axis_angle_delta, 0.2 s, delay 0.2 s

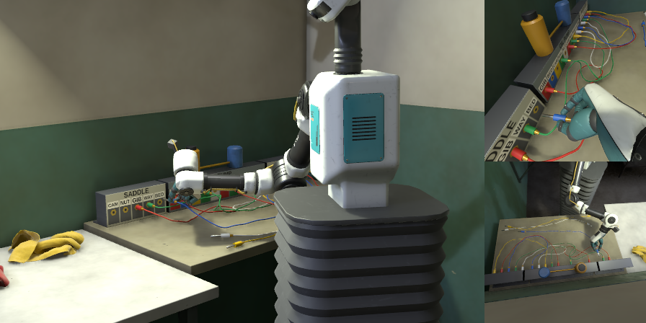R 392 -612 891, 55 -45 -71, -76 -61 -21, 2, tips 15 35 124, 16 60 126, 6 44 67, -10 41 59, -22 40 54. Base. Camera 446 1514 1442, -13 -97 -20, -99 13 -1

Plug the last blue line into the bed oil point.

position: 0.9 -2.2 -1.9; rotation: 0.04 0.04 -1.00 3.3; gripper: 0.0; thumb: 0.2 0.7 -0.2; index: 0.1 -0.7 -0.2; middle: 0.0 0.1 -0.2; ring: 0.0 0.1 -0.1; little: 0.1 0.1 -0.1
base: 0.0 0.0 0.0
